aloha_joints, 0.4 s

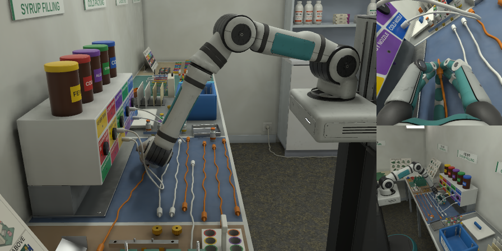R joints -17 66 84 -75 73 -31, 657 -59 842, 19 -90 -38, -8 37 -92, 16, tips 0 -15 147, 16 -5 147, 10 13 147, -11 14 148, -16 -5 147. Torso joints 697. Base. Camera 496 1192 1375, 2 -94 -33, -100 -2 -2
[-0.297, 1.153, 1.473, -1.301, 1.272, -0.537, 0.10, 0.000, -0.015, 0.147, 0.016, -0.005, 0.147, 0.010, 0.013, 0.147, -0.011, 0.014, 0.148, -0.016, -0.005, 0.147, 0.697, 0.000, 0.000, 0.000]

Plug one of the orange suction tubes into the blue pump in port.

[-0.297, 1.149, 1.474, -1.299, 1.276, -0.542, 0.09, 0.000, -0.015, 0.146, 0.014, -0.005, 0.147, 0.009, 0.012, 0.146, -0.010, 0.013, 0.146, -0.010, -0.003, 0.147, 0.697, 0.000, 0.000, 0.000]
